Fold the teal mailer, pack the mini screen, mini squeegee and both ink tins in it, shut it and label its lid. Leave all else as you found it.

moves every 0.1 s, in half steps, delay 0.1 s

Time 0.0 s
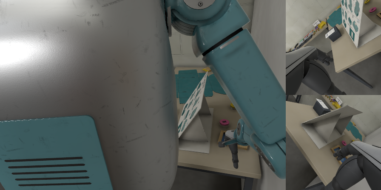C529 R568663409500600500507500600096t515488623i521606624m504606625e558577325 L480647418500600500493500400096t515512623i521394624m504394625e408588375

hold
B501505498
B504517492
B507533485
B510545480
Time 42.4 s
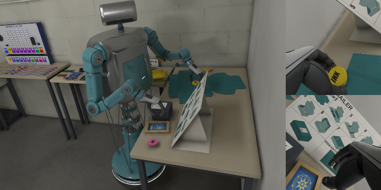C529 R501674510516599495595483473030t516524624i521569626m504570625e410667534 L573678604500600500425500566045t515487624i521426625m504428625e522647683

L500500502
R500500500
B500500501
B498503507
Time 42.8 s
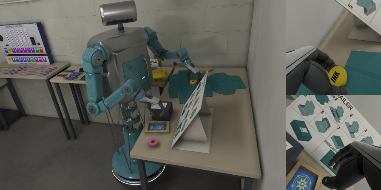C529 R501675510516599495595483473030t516524624i521569626m504570625e410667534 L571678606500600500425500566045t515487624i521426625m504428625e520646685

B495509519
B491516534
B487523547
B483528556
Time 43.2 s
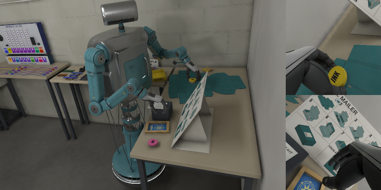C529 R506675517517599496596483478030t516524624i521569626m504570625e414667536 L572678617500600501421500562045t515487624i521426625m504428625e516646693

B481531564
B480533570
B479534572
B479533571
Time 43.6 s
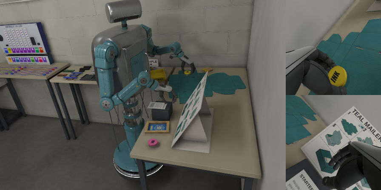C529 R523675545517599499599483497030t516524624i521569626m504570625e429667546 L568678656500600500411500545045t515487624i521426625m504428625e498646719

B480532568
B482529562
B484525554
B488520543
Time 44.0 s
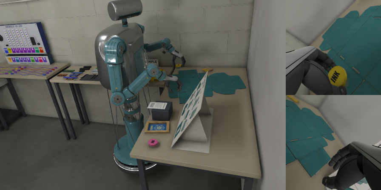C529 R534675579517599503597483518030t516524624i521569626m504570625e443667560 L555678697500600500403500526045t515487624i521426625m504428625e474646744

B492515530
B496508517
hold
hold
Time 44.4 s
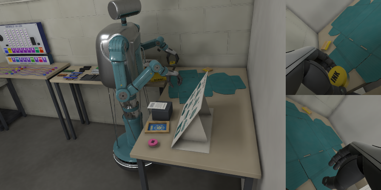C529 R537675596516599504595483528030t516524624i521569626m504570625e448667567 L546678715500600500401500516045t515487624i521426625m504428625e461646753

hold
hold
hold
L488512532500494500500
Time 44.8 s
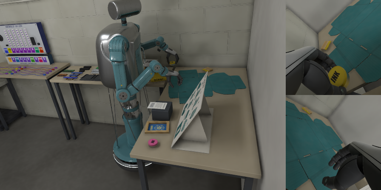C529 R537675595516599505595483527030t516524624i521569626m504570625e448667567 L546678714500600500401500516045t515487624i521426625m504428625e461646753

L473522562500488500500
L467528576500486500500
L469528576500484500500
L469530574500484500500t502483498
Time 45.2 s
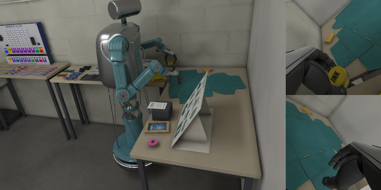C529 R537675595516599505595483528030t516524624i521569626m504570625e448667567 L542682725500600500400500509045t515487624i521426625m504428625e451643753

L470534570500486500500
L478552551500490500500
L487566528502494500500
L495558511
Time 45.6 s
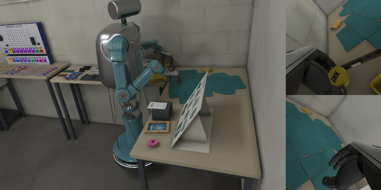C529 R537675595516599505595483528030t516524624i521569626m504570625e448667567 L536690739500600499400500499045t515487624i521426625m504428625e440641751

L500536502
L500516500
hold
hold
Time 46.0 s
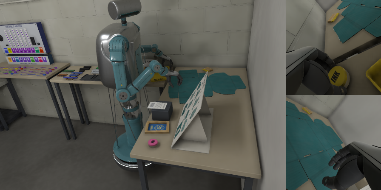C529 R537675595516599505595483528030t516524624i521569626m504570625e448667567 L535699740500600500400500498045t516487624i521426625m504428625e440643749

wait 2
Lt501487499i499508499m500505499
Lt500496500i500503500m500502500
Lt500501500i500499500m500499500
Lt500501500i500499500m500499500
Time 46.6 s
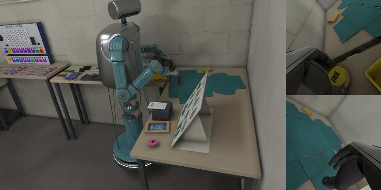C529 R537675595516599505595483527030t516524624i521569626m504570625e448667567 L535699740500600500400500498046t515488624i521426626m504428626e440643749

Lt500501500i500498500m500498500
Lt500502500i500498500m500497500
Lt500505500i500493500m500493500
Lt500509500i500488500m500486500
Lt500506500
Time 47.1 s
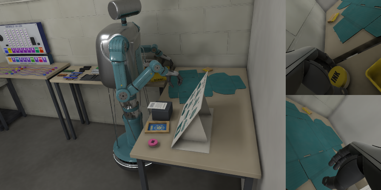C529 R537675595516599505595483527030t516524624i521569626m504570625e448667567 L535699740500600500400500498051t515490624i521423626m504424626e440643749

Lt500502500
Lt500499500
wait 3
L500498500
L500478498
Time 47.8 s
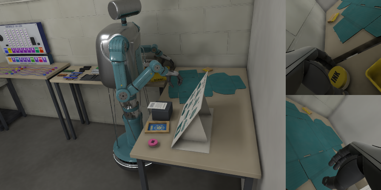C529 R537675595516599505595483528030t516524624i521569626m504570625e448667567 L535699740500600500400500498069t515496624i521412626m504412626e440643749

L502456498498500500500
L502444498
L500448500
L500468500
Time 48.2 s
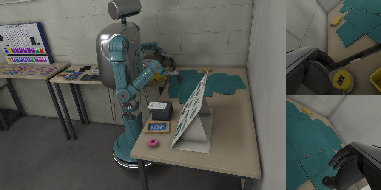C529 R537675595516599505595483527030t516524624i521569626m504570625e448667567 L535691740500600500400500498069t515496624i521412626m504411626e440641751

L500488500
hold
hold
R500514502504488496500 L509506475513508494500t500497500i500502500m500503500
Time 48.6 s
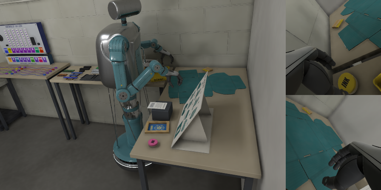C529 R537675595516599505595483527030t516524624i521569626m504570625e448667567 L535687740500600499400500498069t515496624i521412626m504411626e440639752

R498526504507476489500 L518510450525516489500t500491500i500508500m500508500
R498532502509472487500 L521512437531518488500t500488500i500511500m500512500
R498532504511472487500 L517512436531520488500t500488500i500511500m500512500
R499532506511472487500 L514514434531520490500t500490500i500512500m500512500
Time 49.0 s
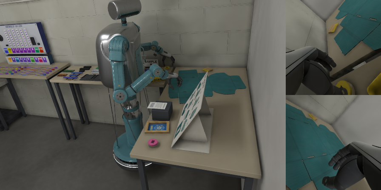C529 R537678596520597510590478537030t516524624i521569626m504570625e443666561 L538689734505599511400504506059t515490624i521417626m504417626e442645748

R499532506511472487500 L510516432531520492500t500491500i500506500m500506500
R498532504511470487500 L508514431530522494500t500498500i500505500m500504500
R500532504511470487500 L503512427530524496500t500497500
R500532504511472487500 L499510424528524499500i500504499m500502499
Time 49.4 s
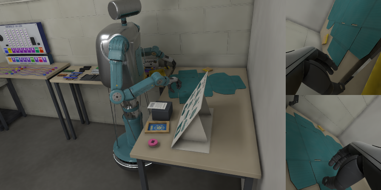C529 R537686598527593523576465555030t516524624i521569626m504570625e441661550 L541692718516593534403507524034t515478625i521429626m504429626e446653740

R500532504509472487500 L496508418527526503500t500493499i500506499m500503499
R498532504509472487500 L496504416521530508500t500499500i500499500m500500499
R500530504509474487500 L498500414516530512500i500498500m500499500
R500518504507484491500 L502498419506530517500
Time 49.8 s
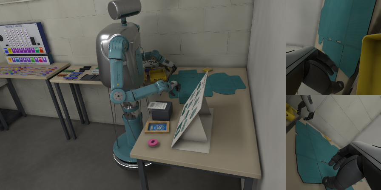C529 R538693599530589535559454567030t516524624i521569626m504570625e444657541 L541693701523585548410499544026t515474624i521434625m504432625e451659732

L505498425498532520500i500499500
L508498435490530521500
L509498443486528522500
L514498450482526522500
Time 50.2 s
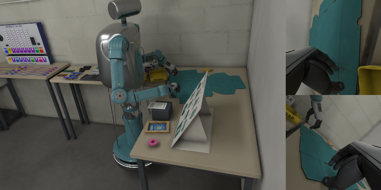C529 R538695600531586540552450569030t516524624i521569626m504570625e446657541 L542693687522586545421488561030t515476624i521431625m504431625e463663727

L515500456481526522500
L518502462476524521500
L518504466476524519500
L518506468476524517500
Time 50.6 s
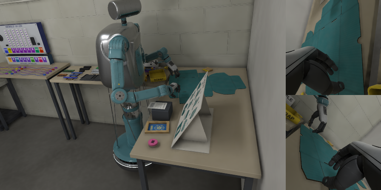C529 R538695600530587540552450569030t516524624i521569626m504570625e446657541 L545693674514595528439486578030t515476624i521431625m504431625e474664726

L518510468474522517500
L519518470474522517500
L519524472474520515500
L512528482481514508500
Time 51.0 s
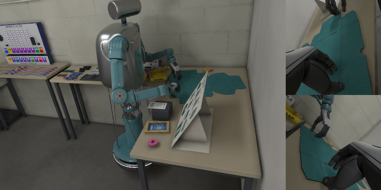C529 R538695600530587540552450569030t516524624i521569626m504570625e446657541 L548696667504600508455494589030t515476624i521431625m504431625e482663726

L505528491490506503500
L500518496
L498512498
L498512500t500498500
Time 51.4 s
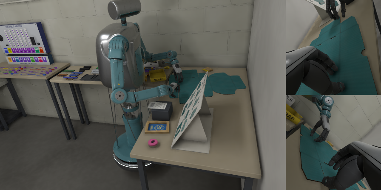C529 R537695600530586540552450569030t516524624i521569626m504570625e446657541 L550700664501600499461501592031t515477625i521431625m504431625e484663726

hold
hold
Lt500497500
R502500498
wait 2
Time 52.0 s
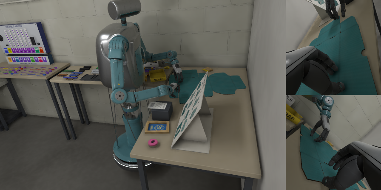C529 R538695600530586540552450569030t516524624i521569626m504570625e446657541 L550700664500600500461500592031t515477625i521431625m504431625e484663726

Lt500496499
R502500500
hold
Re507492487 Lt500496500
Re518476462 Li500501500m500501500
Re528462446 Lt501492499i500504500m500502500
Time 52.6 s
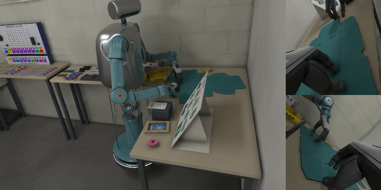C529 R538695600530587540552450569030t516524624i521569626m504570625e446656540 L550700664500600500461500592031t515477624i521431625m504431625e484663726

Re532458448 Lt500499500i500500501m501500500
Re533458454 Li500499500m500499500
Re533462460 Li500497500
Re532464466
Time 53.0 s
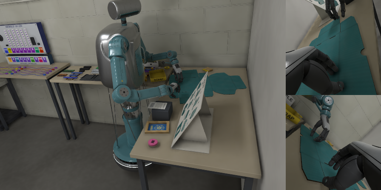C529 R538695599530587540552450569030t516524624i521569626m504570625e452648529 L550700664501600499461501592029t515475624i521432625m504431625e484663726

Re531466472
Re529468476
R502508504e523482489
R503520510 Lt500501501
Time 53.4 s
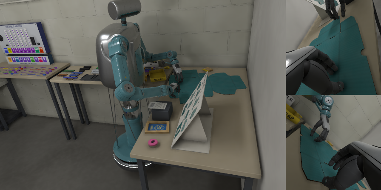C529 R538695599531587540552450569030t516524624i521569626m504570625e459640522 L550700664501600500461501592030t515475624i521431625m504431625e484663726

R502522516
R503512522
R502500518
R501498512 Li500501500
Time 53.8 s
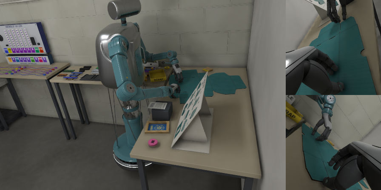C529 R538697602531587540552450569031t514523624i521569626m504570625e461641524 L550700664501600500461501592031t514477625i521430625m504431625e484663726

R501490508 Lt502499500
R501476508502498500500
R499462510507498495500t503504500
R500452514513500490500t504505499
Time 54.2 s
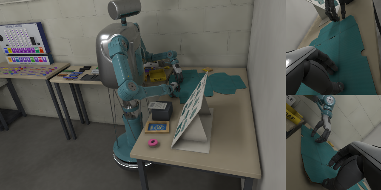C529 R538694603531586540551449569034t513520625i521569626m504570625e464639522 L550700664501600500461500592031t514477625i521431625m504431625e485663726

R499444528521500487500t504507499 Lt502498500
R499440544524500483500t505508499
R501450562524504483500t505509499
R505466578518514486500t506509499 Lt504495500
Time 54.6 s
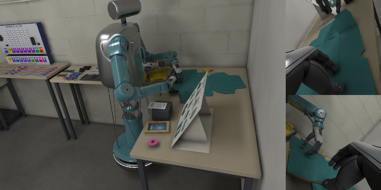C529 R538682609539577551546436561032t513522624i521569626m504570625e457643525 L550700664501600500461500592034t513480625i521431625m504431625e485663726

R508484584511520493500t506506499e561500509 Lt505493499
R509504573504520498500t504498501e585486506 Lt506492499
R507516560498522502500t502494502e571498520 Lt506492499
R506524552495522507500t500490503e560510533 Lt505492499
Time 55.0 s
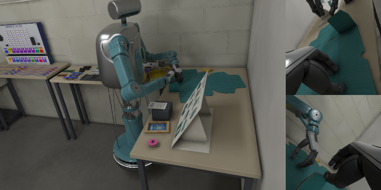C529 R540679625550571549550430551018t519536622i521569626m504570625e467644528 L550700664501600500461500592032t515478624i521431625m504431625e485663726

R508536547489522513500t499487503e561512541 Lt504493499
R511544539484522520500t498486503
R512544533483520524500t497490501 Lt502496500
R509548525483518524500t497494501
